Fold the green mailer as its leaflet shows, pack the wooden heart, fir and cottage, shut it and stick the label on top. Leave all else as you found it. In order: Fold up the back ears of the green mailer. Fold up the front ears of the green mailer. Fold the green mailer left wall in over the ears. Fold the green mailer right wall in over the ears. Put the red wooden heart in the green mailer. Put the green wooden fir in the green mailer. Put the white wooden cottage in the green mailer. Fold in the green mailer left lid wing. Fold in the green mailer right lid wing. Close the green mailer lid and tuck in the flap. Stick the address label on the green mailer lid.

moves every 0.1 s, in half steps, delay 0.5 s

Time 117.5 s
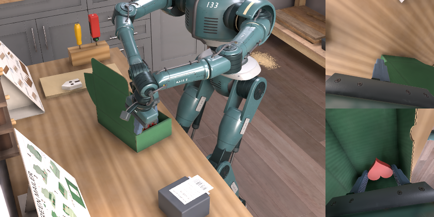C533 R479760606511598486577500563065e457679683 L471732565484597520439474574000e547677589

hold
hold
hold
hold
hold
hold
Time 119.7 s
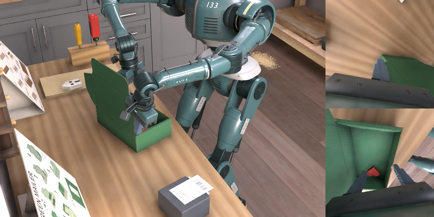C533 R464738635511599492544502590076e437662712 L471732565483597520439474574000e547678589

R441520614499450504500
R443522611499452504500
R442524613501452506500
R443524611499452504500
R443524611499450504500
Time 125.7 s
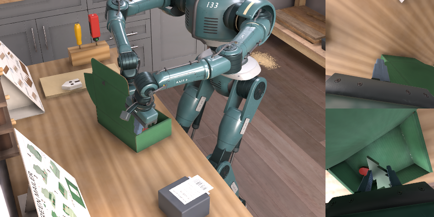C533 R463753618500600500463500593039e450680689 L472732565483597520439474574000e547677589

R499506502500500500511
hold
hold
hold
hold
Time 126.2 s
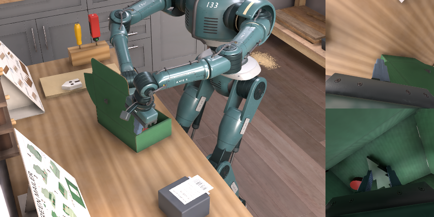C533 R463766618500600500463500593039e451686688 L472732565483597520439474574000e547677589

hold
R500472500e496474502
R500438500
R497402501
R494388506
R475398527499500502500
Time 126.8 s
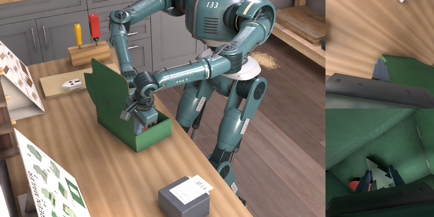C533 R463767618500600500463500593050e451686688 L472732565483597520439474574000e547677589

R454424551499498504500
R434458574499496504500
R421484587499496504500
R417500594499496504500
R419502590498496503500
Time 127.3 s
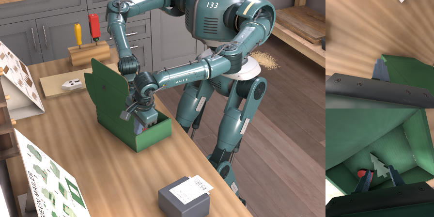C533 R462746619500600499463501593050e447672693 L471732565483597520439474574000e547677589

R418502592498496503500e468490599
R418502592498496506524
R418506592498496506500
R419514590499496504500
R416520591499496504500
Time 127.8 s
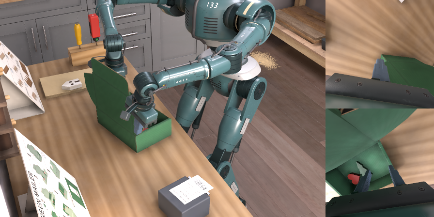C533 R443738640495600498460500592050e434667717 L471732565483596520439474574000e547677589

R419524590498496506500
R421524587497496505500
R420526589498496506500e507514572
R419526590498496506500e511512567
R421524587498496506500e512514561
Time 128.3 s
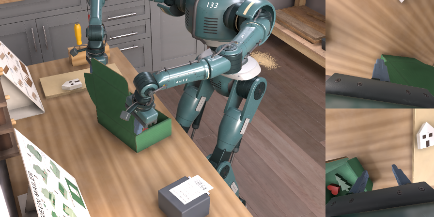C533 R421740664491600495457500590074e429668743 L471732565483597520439474574000e547677589

R438520569498498503500e510512543
R457514546498498503500
R477506523
hold
hold
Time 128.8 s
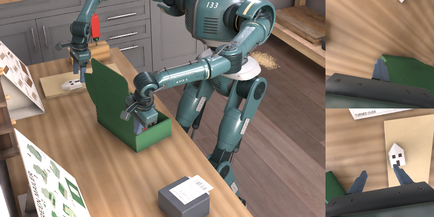C533 R399747688486599493453500588074e431672762 L471732565483597520439474574000e547677589

hold
hold
hold
hold
hold
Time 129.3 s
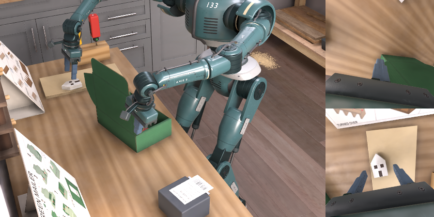C533 R391749697485598491452500588074e432673766 L471732565483597520439474574000e547678589

hold
R498498499
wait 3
R501516498
R501532496
R499550497
R499556497
R500548500
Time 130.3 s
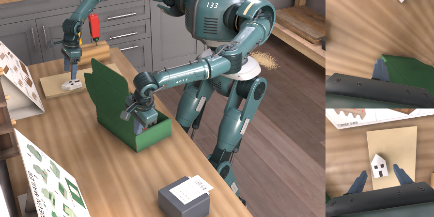C533 R391749696485598491452500588074e432673766 L471732565483597520439474574000e547678589

R500534500
R500518500
hold
hold
R500498500501500498464
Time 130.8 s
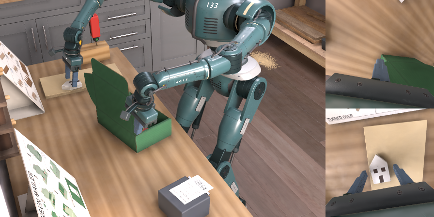C533 R391761696485598492452500588074e431677762 L471732565483597520439474574000e547678589

hold
R500500500500500500500
hold
hold
hold
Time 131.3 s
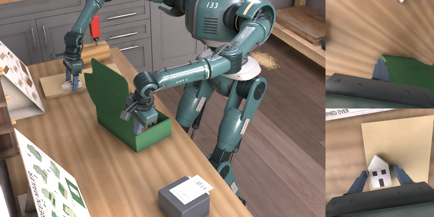C533 R391763696485599492452500588071e431678762 L471732565483597520439474574000e547678589

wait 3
R500468500
R506438494
R534426467500498500500e502466501
R564438439500494500500
R583452421500492500500
